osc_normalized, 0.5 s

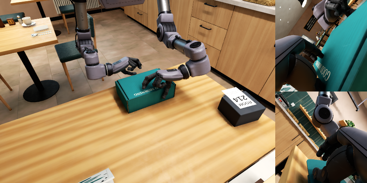R 357 -47 69, 15 75 -65, -21 66 72, 25, tips 15 31 123, 23 71 125, 5 71 125, -11 40 66, -27 38 59. L 553 -29 75, 12 -59 -80, 43 75 -49, 86, tips 14 5 124, 25 -93 127, 5 -99 126, -11 -40 66, -27 -38 59. Base. Camera 1068 -271 567, -72 23 -66, 34 94 -4

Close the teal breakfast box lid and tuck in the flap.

[0.033, 0.001, -0.167, 0.030, -0.095, -0.112, 0.11, -0.005, -0.041, 0.003, 0.000, 0.000, 0.000, 0.000, 0.000, 0.000, 0.000, 0.000, 0.000, 0.000, 0.000, 0.000, -0.002, 0.003, 0.001, 0.004, 0.004, 0.009, -0.86, 0.004, 0.006, 0.000, 0.002, -0.040, -0.012, 0.000, 0.000, 0.000, 0.000, 0.000, 0.000, 0.000, 0.000, 0.000, 0.000, 0.000, 0.000]
